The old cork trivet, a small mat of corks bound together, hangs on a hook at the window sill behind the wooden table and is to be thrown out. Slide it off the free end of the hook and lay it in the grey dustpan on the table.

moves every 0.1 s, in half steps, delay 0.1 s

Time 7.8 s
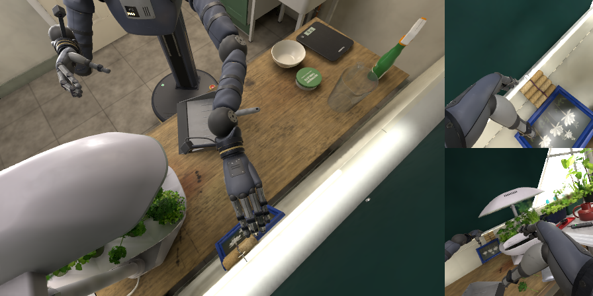C568 R394613357584534457470462412096t515488623i521606624m504606625r487607622l472604602e322671430 L507625259525575439487565575096t515512623i521394624m504394625r487393622l472396602e503621385

hold
L503502492498500499500
L505506485496500499500
L505510479
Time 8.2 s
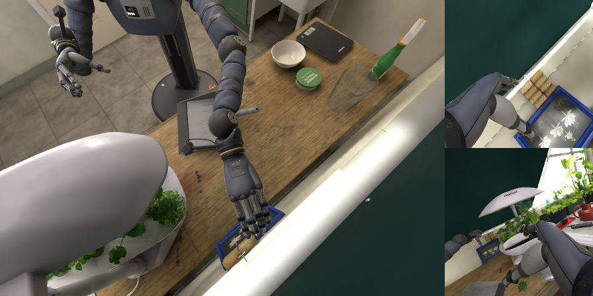C568 R394613357584534457470462412096t515488623i521606624m504606625r487607622l472604602e322671430 L507625258525575438488566575096t515512623i521394624m504394625r487393622l472396602e502621385

L505510474
L504508476
L504508482502500501500
L504506489
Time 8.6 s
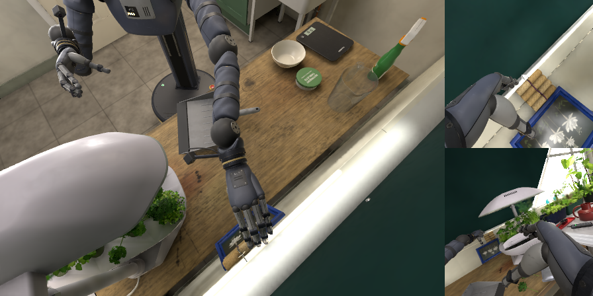C568 R394613356584534457470462412096t515488623i521606624m504606625r487607622l472604602e322671430 L508628253525574438488566574096t515512623i521394624m504394625r487393622l472396602e494617381

L503504492
L501504496
L501502498
L500502500
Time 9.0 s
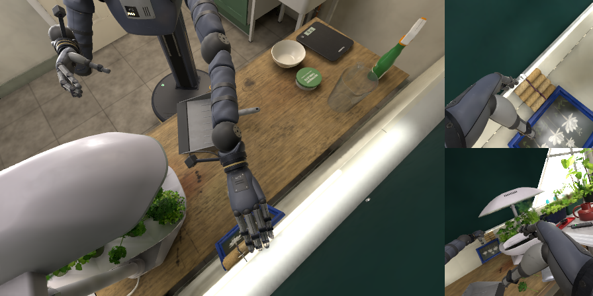C568 R394613357584534457470462412096t515488623i521606624m504606625r487607622l472604602e322671430 L508629251525575439488565575096t515512623i521394624m504394625r487393622l472396602e489613379

hold
hold
L500502500
L502504501
